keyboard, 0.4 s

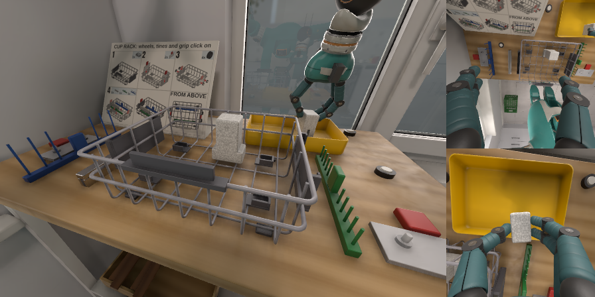R 226 134 415, 3 96 29, 99 0 -10, 28, tips 0 -23 145, 12 23 146, -12 23 146. L -159 -189 401, 0 100 0, 96 0 -28, 126, tips 0 75 145, 12 -74 147, -12 -74 147. Base. Head 16 30. Camera 232, 0 50 86, 100 0 0

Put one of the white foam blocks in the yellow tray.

R> d14 f43 w13 i1 e6 x16
